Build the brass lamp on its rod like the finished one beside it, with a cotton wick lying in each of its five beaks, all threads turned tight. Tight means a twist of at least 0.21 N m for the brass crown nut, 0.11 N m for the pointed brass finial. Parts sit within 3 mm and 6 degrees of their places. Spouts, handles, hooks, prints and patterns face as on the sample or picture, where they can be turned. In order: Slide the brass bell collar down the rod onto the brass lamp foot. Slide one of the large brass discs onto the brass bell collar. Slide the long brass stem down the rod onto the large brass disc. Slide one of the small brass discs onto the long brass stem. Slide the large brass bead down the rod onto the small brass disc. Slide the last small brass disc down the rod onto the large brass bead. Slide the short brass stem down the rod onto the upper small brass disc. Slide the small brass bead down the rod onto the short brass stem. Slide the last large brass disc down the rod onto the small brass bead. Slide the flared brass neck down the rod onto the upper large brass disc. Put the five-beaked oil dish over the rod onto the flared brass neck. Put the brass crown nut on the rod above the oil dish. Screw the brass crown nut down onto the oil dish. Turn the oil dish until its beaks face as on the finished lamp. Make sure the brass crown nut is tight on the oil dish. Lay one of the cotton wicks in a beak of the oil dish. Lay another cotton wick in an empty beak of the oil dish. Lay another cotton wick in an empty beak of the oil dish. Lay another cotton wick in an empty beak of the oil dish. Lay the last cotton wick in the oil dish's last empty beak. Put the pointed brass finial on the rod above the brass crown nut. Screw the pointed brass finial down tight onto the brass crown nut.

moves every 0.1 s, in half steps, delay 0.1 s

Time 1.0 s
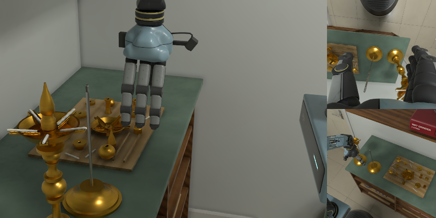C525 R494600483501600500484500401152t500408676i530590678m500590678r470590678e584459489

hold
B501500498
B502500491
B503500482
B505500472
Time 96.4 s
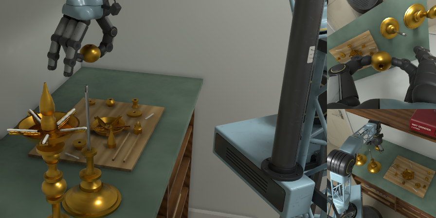C525 R455590524500600500433500425046t500464661i530594676m500533661r470594676e565483525

R491494456500516500500
R493498473499510501500
R497498486497506500500
R502496493
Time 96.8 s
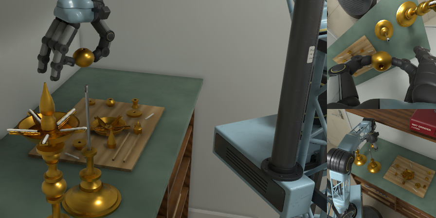C525 R453590514500600500424500435046t500464661i530594676m500533661r470594676e563484523

R500496497
R500498497500500500500
hold
hold
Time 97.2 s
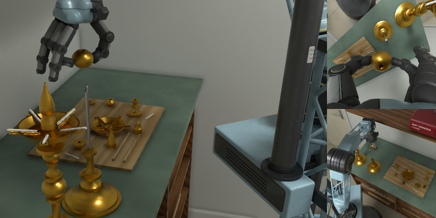C525 R453590513500600500423500436046t500464661i530594676m500533661r470594676e562484523

Rt500516493m500479493
hold
hold
hold
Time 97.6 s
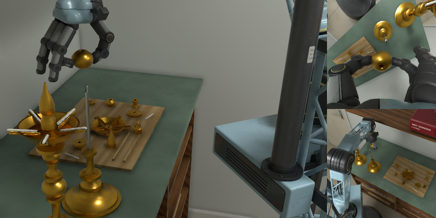C525 R453590513500600500423500436046t500465661i530594676m500534662r470594676e562484523

hold
R503498500
hold
R501498501
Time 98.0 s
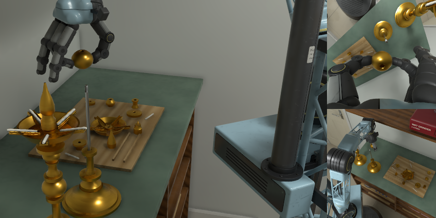C525 R453590514500600500423500436046t500465660i530594676m500534662r470594676e562484523

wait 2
R504500490
R506504480
R510508470
R512510466
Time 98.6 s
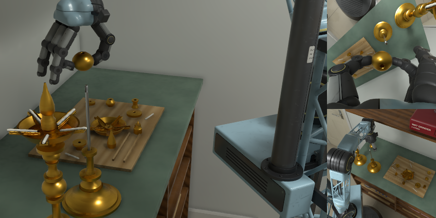C525 R454592511500600500423500436046t500465660i530594676m500534662r470594676e562484522

R512512469
R509512475
R504514485
R503514492
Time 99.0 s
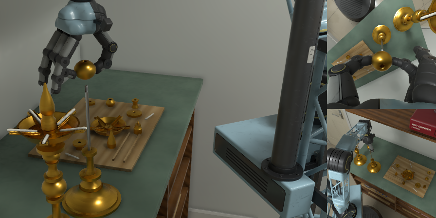C525 R456595505500600500423500436046t500465660i530594676m500534663r470594676e563484521

R503514497
R503512500
R501512501
R501514501501500501500
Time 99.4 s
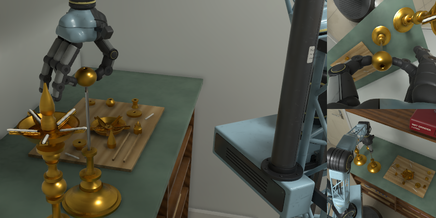C525 R456599504500600500423500436046t500465660i530594676m500534663r470594676e561484522

R501520501506500506500
R503526500511500509500
R503532500518500516500
R501538501525500520500
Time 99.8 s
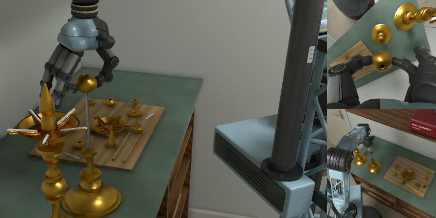C525 R456604504496600505423500436046t500465660i530594676m500535662r470594676e562484519

R501540501527500522500
R501542499528500523500
R501544499528500523500
R503542497528500523500
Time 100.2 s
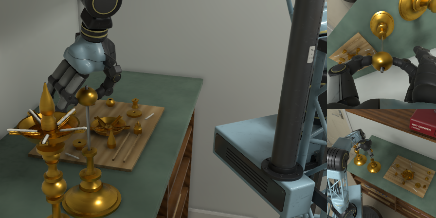C525 R456614505480595524423500436045t500466660i530594676m500534662r470594676e562483513

R503542497527500522500
R501544496524500519500
R501552496515498513500
R501560496508498509500
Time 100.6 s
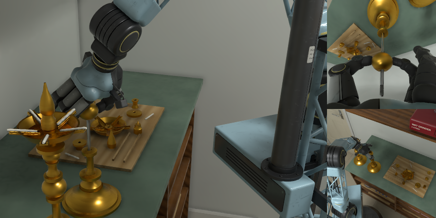C525 R455622506468587539423500436044t500466660i530594676m500534662r470594676e558484509

R503568497
R501568496
R501554499
R503536497
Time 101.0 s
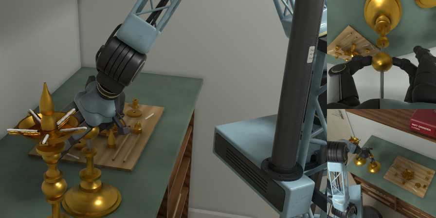C525 R455638506465584541423499436044t500466660i530594676m500534663r470594676e545490508

R503522497
R501516496
R500510497
R501504499
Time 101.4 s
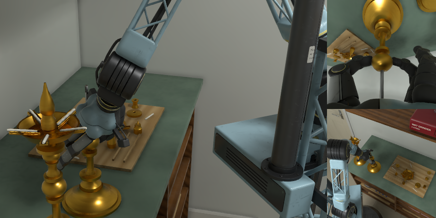C525 R455643506465584541424499436044t500466660i530594676m500534662r470594676e541492507

hold
R501500499
hold
hold
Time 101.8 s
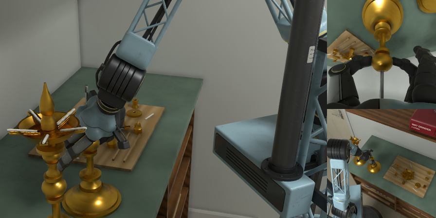C525 R455643506464584541424499435044t500467659i530594676m500534662r470594676e541492507

R501502499t500506498m500488496
Rt500500501m500499500
Rt500499500m500500501
Rm500501502
Rt500499499m500500503
Rt500499499i500502499m500501503r500502499
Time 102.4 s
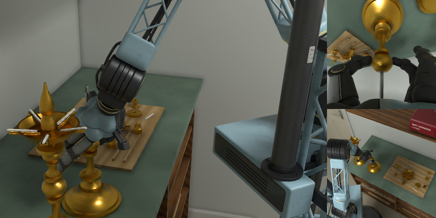C525 R455644505465584541424499436047t500465660i530594676m500535665r470594676e541492507

Rt500495503i500504498m500504509r500504498
Rt500489509i500515492m500505510r500516491
Rt500491510i500517491m500507508r500520489
Rt500495507i500516490m500504502r500517490
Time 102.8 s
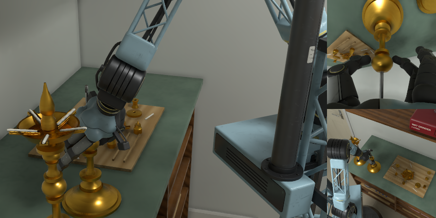C525 R455644505465584541424499436059t500458665i530603672m500541674r470603671e541492507

Rt500498503i500514490m500501498r500515490
Rt500500501i500512491m500500497r500510492
Rt500502499r500507494
Ri500506495r500504497
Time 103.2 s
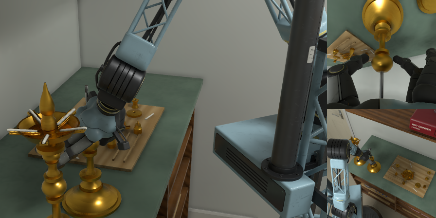C525 R455644505465584541424500436065t500454671i530621660m500542673r470622659e541492507

R500498500t500501499
hold
R504498499497500497500
R507496493493500493500
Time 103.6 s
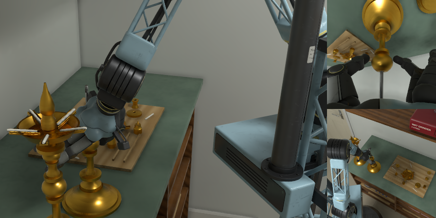C525 R456643505465584541424500436064t500455670i530624657m500543673r470625657e541492507

R516492485486500488500
R524488476479500481500
R534484472473500478500
R541482474471502476500
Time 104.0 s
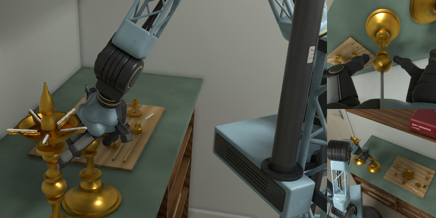C525 R460642501474591531424500436064t500455670i530624657m500543673r470625657e544490510

R553478482471502476500e542484537
R568474495472500477500e559476518
R583472508476500481500e575470503
R594470525480500486500e586470500
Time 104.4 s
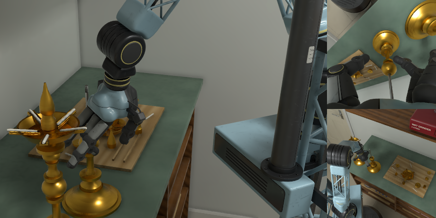C525 R475636499491599511423500436064t500455670i530624657m500543673r470625657e558485516

R594472545485502487500
R587478566487502490500
R567490583490502490500
R537504598492500491500
